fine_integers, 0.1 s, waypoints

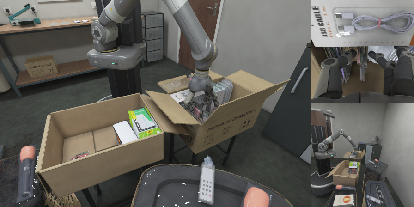R 245 567 585, -2 2 -100, -64 77 3, 34, tips 0 -29 176, 30 98 175, 0 29 178, -30 97 175. Camera 930 546 1075, -78 -23 -58, -27 96 -2
24537,56689,58506,10682,-29462,-413,3423,0,-2893,17555,3034,9757,17484,0,2860,17806,-3034,9738,17494

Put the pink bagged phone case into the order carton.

24750,56556,60643,10614,-29436,-533,3738,0,-3093,17555,3034,11666,16378,0,2934,17802,-3034,11639,16394
